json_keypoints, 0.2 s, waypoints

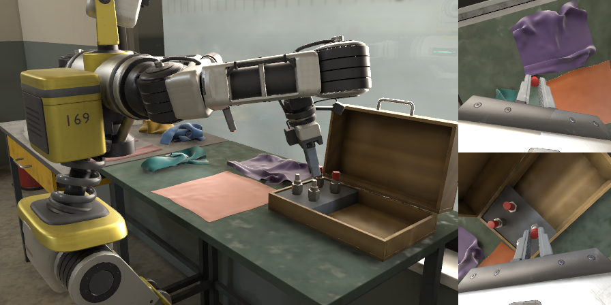R 418 -251 878, 21 -15 -97, -56 -83 1, 16. L 506 170 898, 27 -15 -95, -49 -87 0, 16. Base. Camera -343 -896 1207, 59 76 -28, 78 -62 -1
{"right": {"points": [392.4, -232.9, 993.8, 428.0, -236.3, 877.8, 407.8, -265.8, 878.0]}, "left": {"points": [473.9, 187.8, 1012.1, 497.1, 154.3, 897.8, 514.7, 185.6, 897.8]}, "base": [0.0, 0.0, 0.000]}

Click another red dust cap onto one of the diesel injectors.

{"right": {"points": [392.5, -233.9, 986.7, 423.6, -243.8, 870.8, 412.3, -260.3, 870.9]}, "left": {"points": [474.1, 187.8, 1012.2, 501.1, 161.2, 897.9, 511.0, 178.8, 897.9]}, "base": [-0.5, -0.1, 0.000]}
